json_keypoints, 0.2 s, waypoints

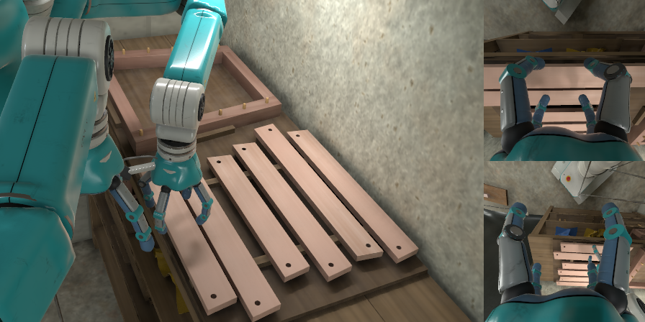R 290 12 1061, 0 0 -100, 0 100 0, 126, tips 0 -73 123, 72 0 123, 0 72 123, -72 0 123. L 303 256 879, -1 2 -100, -100 7 1, 78, tips 0 46 123, 45 0 123, 0 -46 123, -45 0 123. Base. Camera 543 -377 1508, -17 78 -60, 96 28 9
{"right": {"points": [290.2, 12.3, 1180.6, 290.0, -60.8, 1060.6, 289.9, 85.3, 1060.6], "thumb": [0.0, -72.6, 123.2], "index": [72.4, 0.0, 123.3], "middle": [0.0, 72.4, 123.3], "ring": [-72.4, 0.0, 123.3]}, "left": {"points": [303.6, 254.3, 999.1, 253.9, 259.7, 879.4, 351.9, 253.2, 878.8], "thumb": [0.0, 45.9, 123.4], "index": [45.5, 0.0, 123.2], "middle": [0.0, -45.8, 123.4], "ring": [-45.1, 0.0, 123.5]}, "base": [0.0, 0.0, 0.000]}

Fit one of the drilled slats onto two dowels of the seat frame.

{"right": {"points": [289.9, 12.2, 1180.5, 289.8, -60.9, 1060.5, 289.7, 85.2, 1060.5]}, "left": {"points": [307.7, 259.3, 990.8, 257.9, 264.7, 871.2, 356.0, 258.1, 870.5], "thumb": [0.0, 46.0, 123.4], "index": [46.0, 0.0, 123.3], "middle": [0.0, -45.7, 123.6], "ring": [-44.6, 0.0, 123.4]}, "base": [-0.1, 0.0, 0.000]}
